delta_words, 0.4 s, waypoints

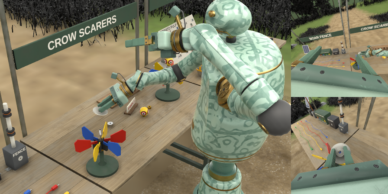R -196 942 1509, -81 54 -21, -26 -1 96, 25. L -13 485 1130, -82 32 47, 57 42 71, 110. Base. Camera 1221, 0 51 86, 100 0 0

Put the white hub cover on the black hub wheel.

R right 57 down 35 near 36 tipaway 3 ccw 7 tipright 11 close 25 L right 0 B500500500
